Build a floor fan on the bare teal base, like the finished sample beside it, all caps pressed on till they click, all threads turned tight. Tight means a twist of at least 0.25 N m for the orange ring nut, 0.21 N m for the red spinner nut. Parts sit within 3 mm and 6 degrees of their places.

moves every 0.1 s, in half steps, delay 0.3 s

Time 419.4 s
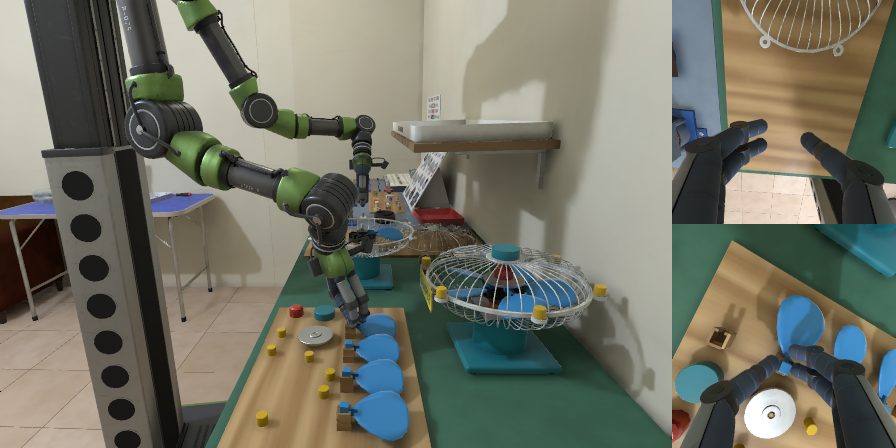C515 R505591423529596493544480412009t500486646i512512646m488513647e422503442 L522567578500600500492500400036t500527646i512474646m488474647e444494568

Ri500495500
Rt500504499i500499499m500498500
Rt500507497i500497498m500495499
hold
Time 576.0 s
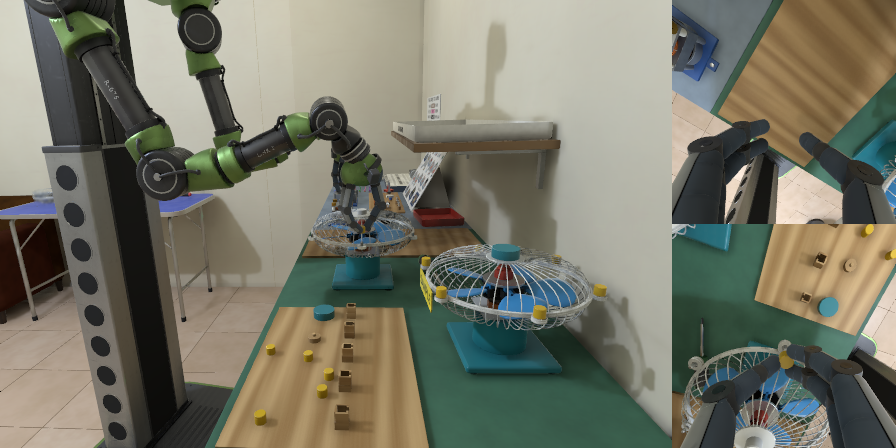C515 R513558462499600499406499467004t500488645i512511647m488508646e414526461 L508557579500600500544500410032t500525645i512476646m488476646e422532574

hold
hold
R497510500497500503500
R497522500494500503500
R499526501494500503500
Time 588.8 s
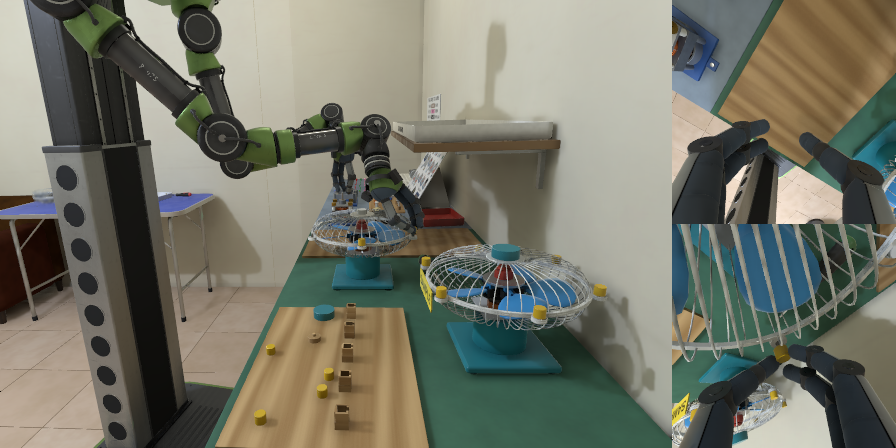C515 R544563475556582485560473575006t500486645i512513646m488505645e439509477 L508557579500600500544500410032t500525645i512476646m488476646e422532574

hold
Rt500501500i500497499
Rt500499500i500499500
Rt500498500i500502500m500502500
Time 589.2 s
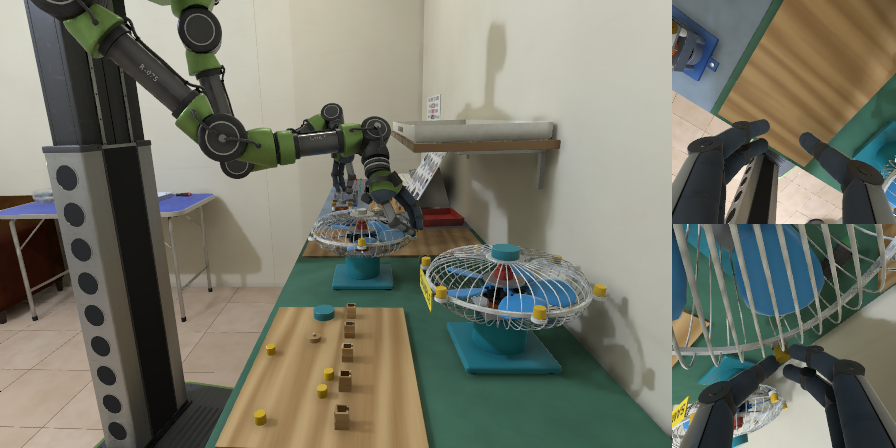C515 R544563475556582485560473575006t500486645i512513646m488505645e439509477 L508557579500600500544500410032t500525645i512476646m488476646e422532574

Rt500497500i500503500m500503500
Ri500503500m500504500
Rt500499500
Ri500501500m500507501
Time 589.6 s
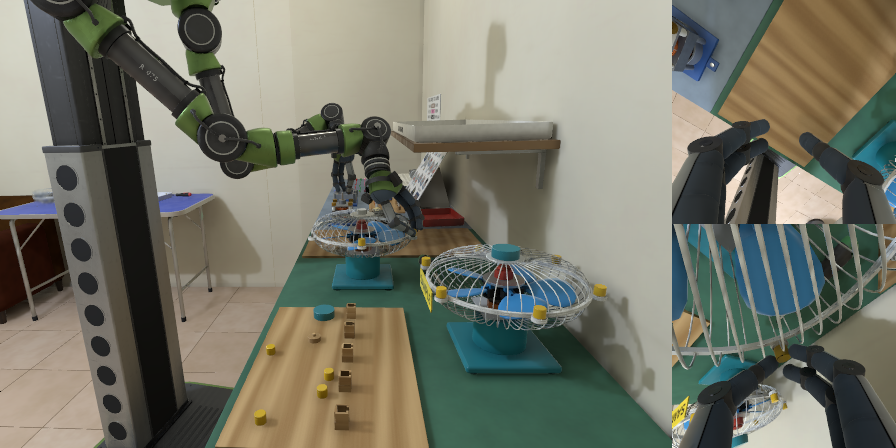C515 R544563475556582485560473575009t500485645i512514647m488506645e439509477 L508557579500600500544500410032t500525645i512476646m488476646e422532574

Rm500507501
Rm500506501
Rt500499500
R497488497
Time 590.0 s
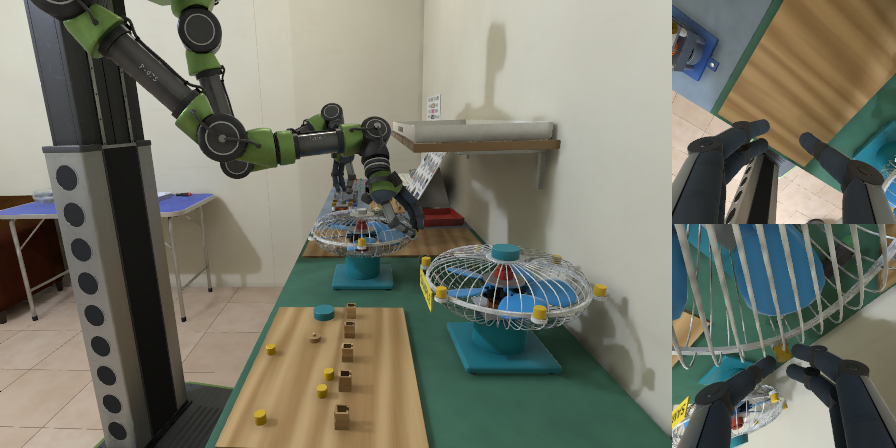C515 R544563475556582485560473575014t500483645i512517647m488512646e439509477 L508557579500600500544500410032t500525645i512476646m488476646e422532574

R497470497
R490456493500498500500t500497500i500502500m500503500
R477452484500496503500
R456460465499492504500i500502500
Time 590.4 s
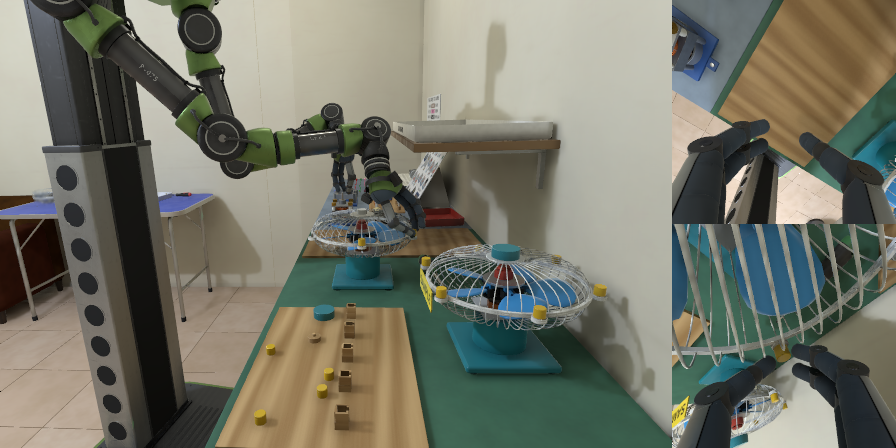C515 R544562475556582485560473575017t500482645i512517647m488516646e438509477 L508557579500600500544500410032t500525645i512476646m488476646e422532574

R433472443500488506500
R411490426499484507500
R396502409499480510500
R388510403499478510500
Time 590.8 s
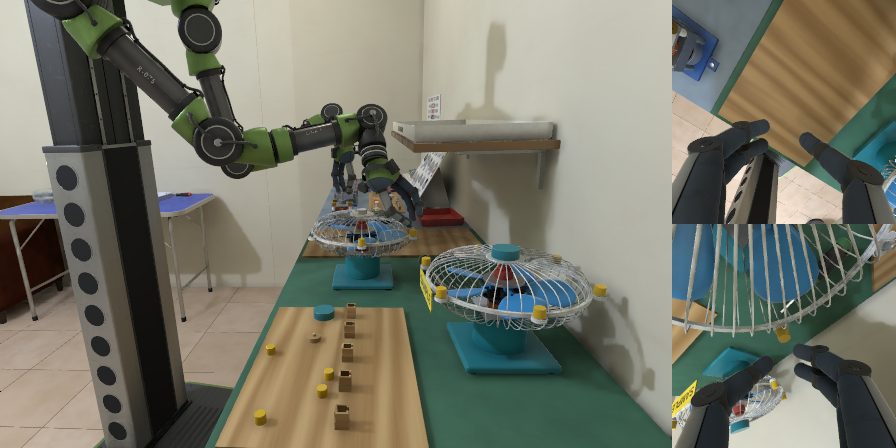C515 R539555471555582486558474577022t500480645i512518647m488518646e433514474 L508557579500600500544500410032t500525645i512476646m488476646e422532574

R387518398499476510500
R387526398500476508500
R388532400500478508500
R388536403500478508500
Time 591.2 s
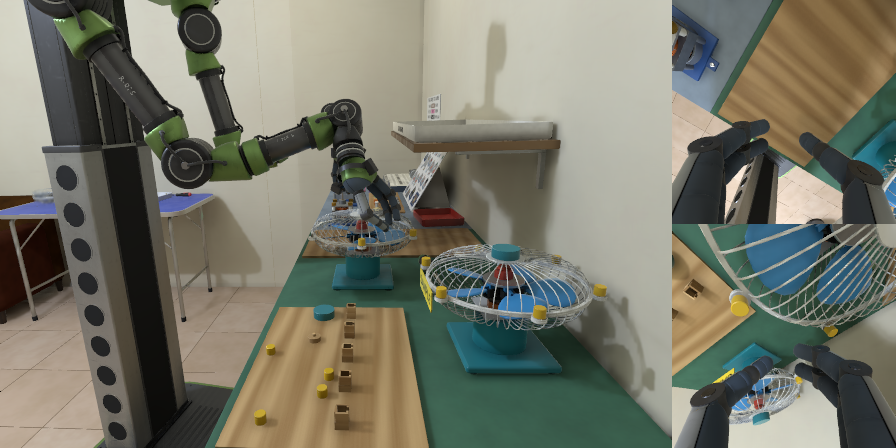C515 R522555456552585493550477584022t500480645i512519647m488519646e415525466 L508557579500600500544500410032t500525645i512476646m488476646e422532574

R390542404499478507500
R389548405500478506500
R390552407500478506500
R393558410500478506500
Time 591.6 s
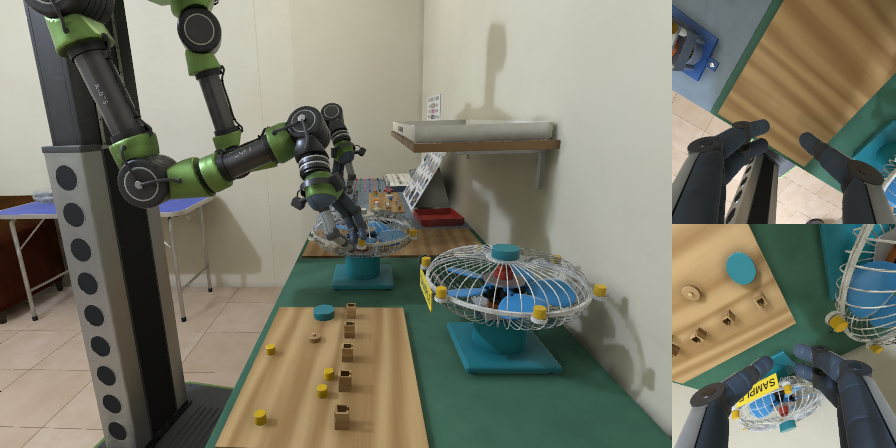C515 R503561439547588500538479590022t500480645i512519647m488519646e397531461 L508557579500600500544500410032t500525645i512476646m488476646e422532574

R397566411500478506500
R406570419500480506500
R419572431502484504500
R438566449500488503500
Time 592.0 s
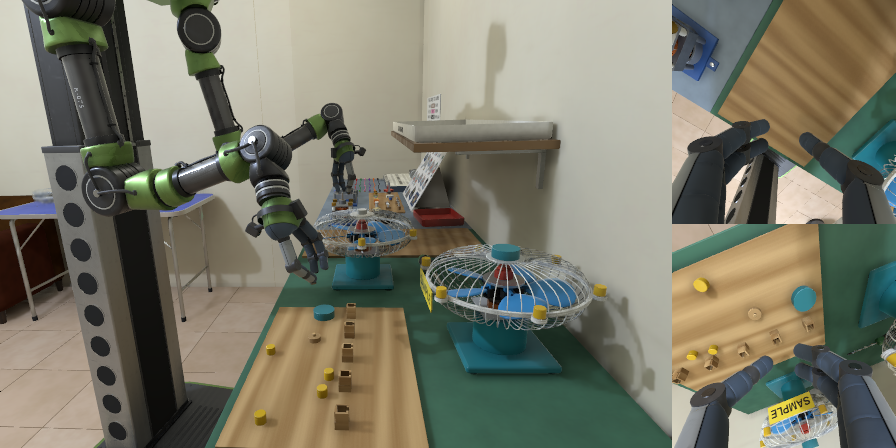C515 R484571422544590507526479594022t500480645i512519647m488519646e382533462 L508557579500600500544500410032t500525645i512476646m488476646e422532574

R459558468
R475540483499496501500
hold
hold
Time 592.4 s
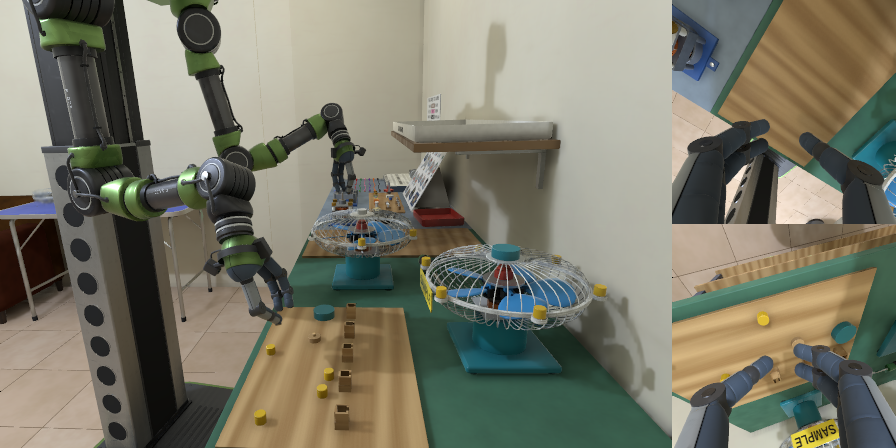C515 R471583411541591513517479596022t500480645i512519647m488519646e376533464 L508557579500600500544500410032t500525645i512476646m488476646e422532574

hold
hold
hold
hold
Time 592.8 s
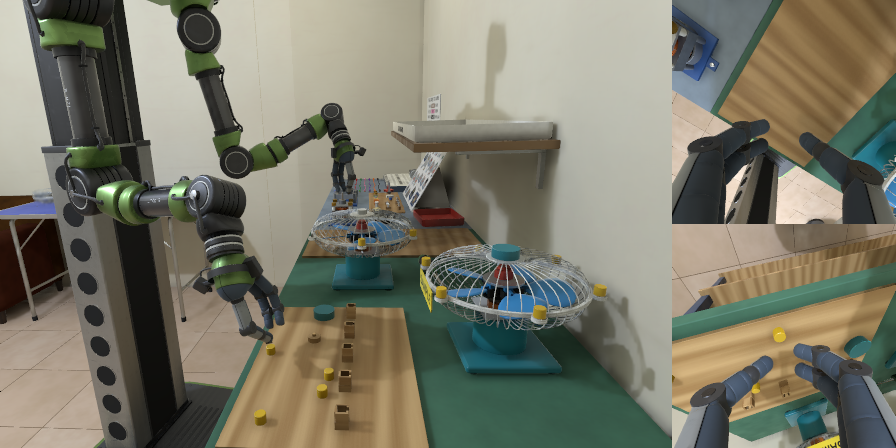C515 R469587409540591513516480597022t500480645i512519647m488519646e376533464 L508557579500600500544500410032t500525645i512476646m488476646e422532574

R499500501
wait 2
R499512501
R499524501
R499532501
R500532500500500497500
R500528500
